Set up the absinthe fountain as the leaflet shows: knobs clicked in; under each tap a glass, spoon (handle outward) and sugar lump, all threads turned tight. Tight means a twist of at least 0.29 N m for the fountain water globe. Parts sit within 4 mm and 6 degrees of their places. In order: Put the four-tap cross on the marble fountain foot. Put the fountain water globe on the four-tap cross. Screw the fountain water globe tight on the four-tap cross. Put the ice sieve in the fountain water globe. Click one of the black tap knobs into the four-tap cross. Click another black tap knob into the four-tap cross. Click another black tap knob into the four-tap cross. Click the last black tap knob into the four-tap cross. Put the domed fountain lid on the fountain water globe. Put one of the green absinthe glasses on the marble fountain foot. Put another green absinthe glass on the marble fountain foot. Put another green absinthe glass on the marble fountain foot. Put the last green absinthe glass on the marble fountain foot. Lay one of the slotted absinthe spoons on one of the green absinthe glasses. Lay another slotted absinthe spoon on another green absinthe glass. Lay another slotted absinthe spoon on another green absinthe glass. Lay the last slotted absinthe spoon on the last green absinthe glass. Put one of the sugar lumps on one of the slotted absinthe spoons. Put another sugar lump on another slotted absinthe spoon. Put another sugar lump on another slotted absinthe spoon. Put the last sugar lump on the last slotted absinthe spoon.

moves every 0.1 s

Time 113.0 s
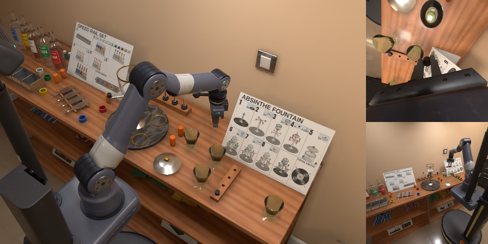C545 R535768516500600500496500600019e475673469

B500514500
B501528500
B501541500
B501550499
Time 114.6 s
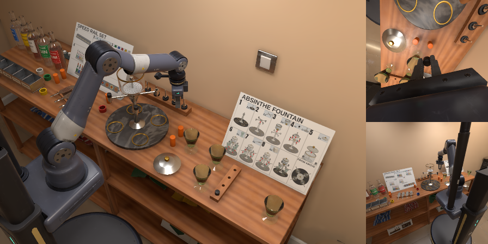C545 R496768546500600500497500600019e436673499

hold
hold
R488492511500498500500
R476485523500496500500
R465478533500494500500
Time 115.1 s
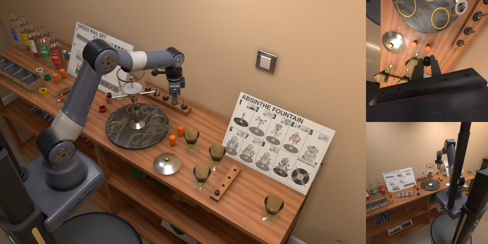C545 R491765551500600500494500600019e433672500

R461476538500494500500
R463479536500494500500
R468484531501495500500
R478493521501497501500
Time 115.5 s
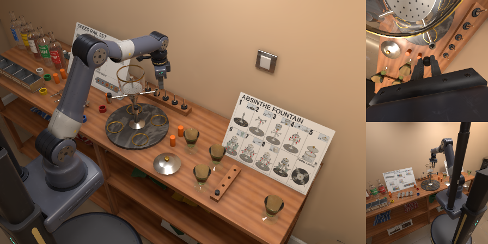C545 R475757566501600500485500599019e424670505

R487499512500498501500
R495502504
R499502500
R500502498
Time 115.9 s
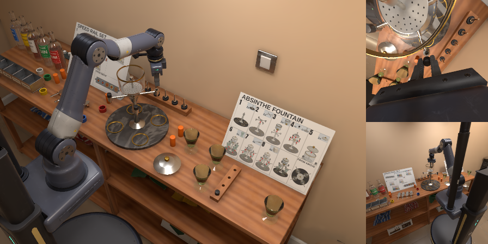C545 R472757570500600500483500599019e423671506

hold
R500499499
hold
hold
R497505499
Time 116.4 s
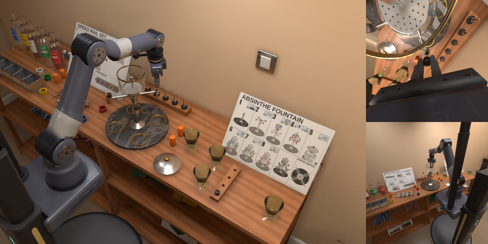C545 R472757569500600500483500599019e423671506

R496511499
R496513499
R498511499
R499509498
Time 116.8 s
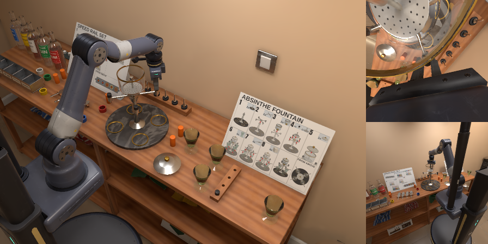C545 R471763569500600500483500599019e424671507

R500507499
R500506499
R499507499
R499508499
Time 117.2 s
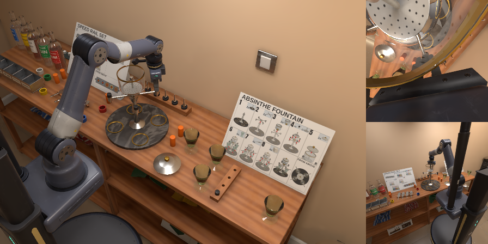C545 R471765569500600500483500599019e424672508

R499511499
hold
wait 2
R500504499
R500499499
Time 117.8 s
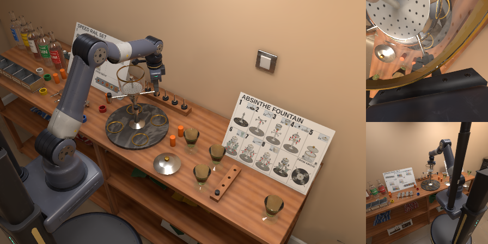C545 R471765569500600500483500599019e424672508

R500497499
hold
hold
R500498499500500500523
